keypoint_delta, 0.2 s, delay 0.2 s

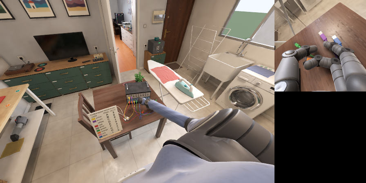R 216 969 747, 66 70 26, -8 41 -91, 0, tips 0 -20 169, 15 18 178, -15 -25 119. Base. Camera 1737, 0 69 72, 100 0 0

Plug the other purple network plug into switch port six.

R508502475500499504499502496t500500500i500497500m500500500 B500500500
